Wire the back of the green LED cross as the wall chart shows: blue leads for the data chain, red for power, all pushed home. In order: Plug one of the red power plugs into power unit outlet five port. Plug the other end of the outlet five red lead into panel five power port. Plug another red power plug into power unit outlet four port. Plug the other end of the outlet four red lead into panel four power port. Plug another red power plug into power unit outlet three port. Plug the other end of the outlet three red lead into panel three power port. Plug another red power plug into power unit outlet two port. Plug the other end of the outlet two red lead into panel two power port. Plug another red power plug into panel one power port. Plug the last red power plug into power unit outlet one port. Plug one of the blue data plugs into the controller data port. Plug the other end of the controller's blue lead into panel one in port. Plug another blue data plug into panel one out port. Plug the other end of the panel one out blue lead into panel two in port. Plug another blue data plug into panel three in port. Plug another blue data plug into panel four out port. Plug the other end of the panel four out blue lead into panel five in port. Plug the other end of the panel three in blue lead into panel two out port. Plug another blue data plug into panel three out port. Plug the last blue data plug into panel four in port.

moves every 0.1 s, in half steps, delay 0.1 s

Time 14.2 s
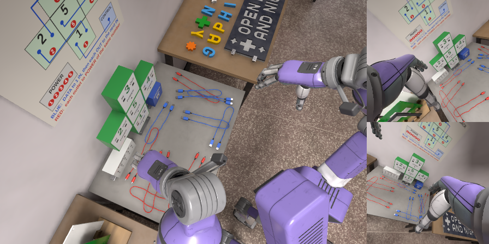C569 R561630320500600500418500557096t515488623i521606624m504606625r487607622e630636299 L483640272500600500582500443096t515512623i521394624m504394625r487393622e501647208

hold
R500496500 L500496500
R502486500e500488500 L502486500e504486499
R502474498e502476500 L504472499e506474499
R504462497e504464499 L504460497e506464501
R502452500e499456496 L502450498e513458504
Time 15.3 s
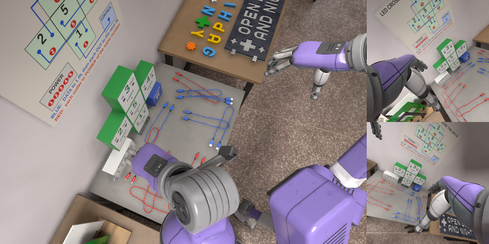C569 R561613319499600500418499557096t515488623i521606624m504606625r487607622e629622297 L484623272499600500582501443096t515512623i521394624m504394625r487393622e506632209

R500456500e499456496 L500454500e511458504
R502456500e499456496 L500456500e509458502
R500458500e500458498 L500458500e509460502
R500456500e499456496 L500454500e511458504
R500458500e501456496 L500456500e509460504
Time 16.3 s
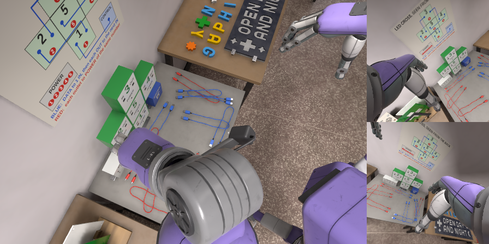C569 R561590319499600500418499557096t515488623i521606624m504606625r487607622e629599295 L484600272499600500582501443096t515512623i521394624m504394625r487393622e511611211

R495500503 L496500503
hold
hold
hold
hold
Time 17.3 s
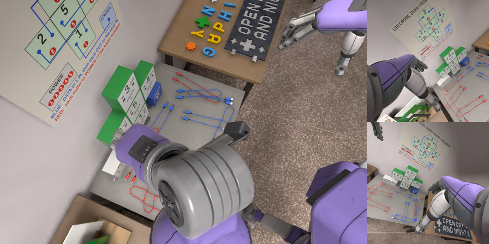C569 R560590320500600500418500557096t515488623i521606624m504606625r487607622e630595296 L483602274501600500581499441096t515512623i521394624m504394625r487393622e509610211

L497546535502516491500
L498556541502520489500
L499566545504524487500
L504574548507526484500e466566521
L508582549509528482500
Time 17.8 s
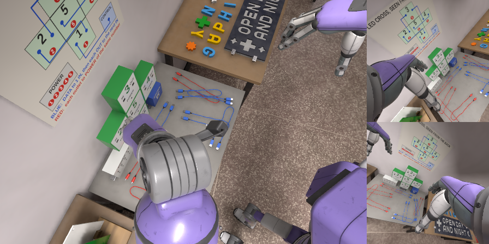C569 R561590320500600500418500557096t515488623i521606624m504606625r487607622e630595296 L483616284510599501569494428096t515512623i521394624m504394625r487393622e503619215

L510588551510528480500
L514590548514528479500
Re500500502 L517592542518524476500e467600511
L516596538519520472500e474610511
L515596532520516469500e480618502
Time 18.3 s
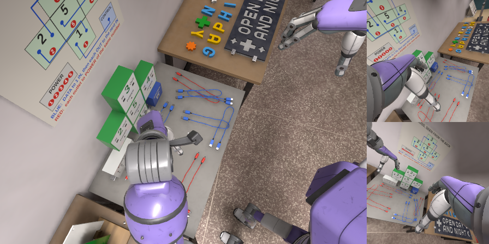C569 R561590320500600500418500557096t515488623i521606624m504606625r487607622e630596296 L488640297530595508548492413096t515512623i521394624m504394625r487393622e494642219

L513598524522514469500e485622495
L511594514524508469500e491624486
L507596507522502469500e500626478
L497600495519496474500e508624470
L482618481513488481500e514626456
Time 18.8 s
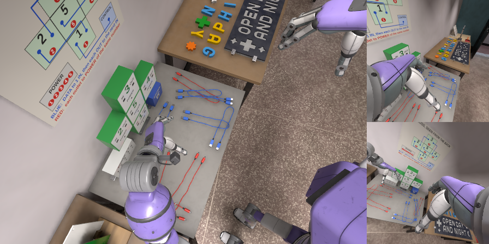C569 R560590320500600500418500557096t515488623i521606624m504606625r487607622e630596296 L491664302555580523540499408096t515512623i521394624m504394625r487393622e490673217

L467634468504478491500e516620440
L460650453496474501500e522612426
L461650438490472510500e528600419
L467646429487472515500e534590414
L479638425485476517500e537580413
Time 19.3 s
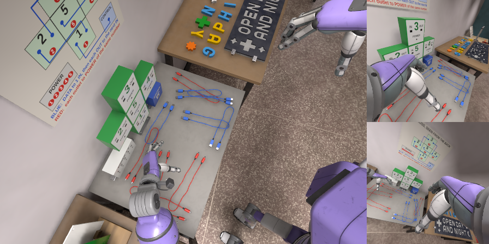C569 R560590320500600500418500557096t515488623i521606624m504606625r487607622e630596296 L482701291550580535558499419096t515512623i521394624m504394625r487393622e496704200

L488628421485480517500e541568412
L498612419485482517500e544556414
L505594422485486517500e543544420
L510580427485490517500e540534427
L515568434487492517500
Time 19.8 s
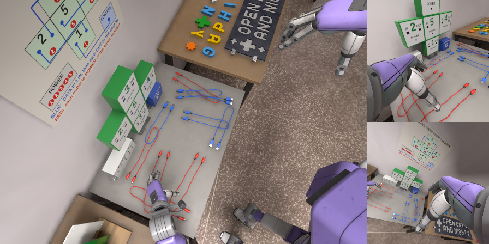C569 R561590320500600500418500557096t515488623i521606624m504606625r487607622e630596296 L480731270531590531571500430096t515512623i521394624m504394625r487393622e507721178

L518558439489494515500
L518546445490496512500
L517536454492498510500
L515526464493498507500
L513520473495498507500
